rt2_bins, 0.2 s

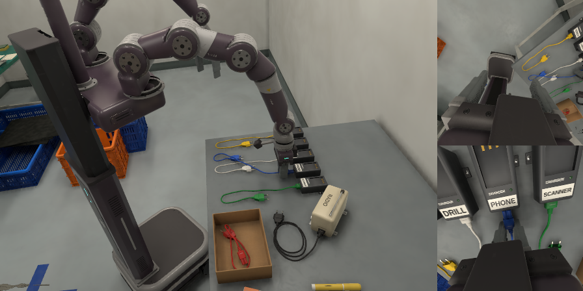R 362 -501 799, -1 1 -100, -63 -78 0, 19. L 407 -78 1071, 0 0 -100, 0 -100 0, 94. Camera -323 -1041 1605, 48 63 -61, 74 -66 -11

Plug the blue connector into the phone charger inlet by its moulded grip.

0 132 125 128 128 128 128 255 128 128 128 128 128 128 0
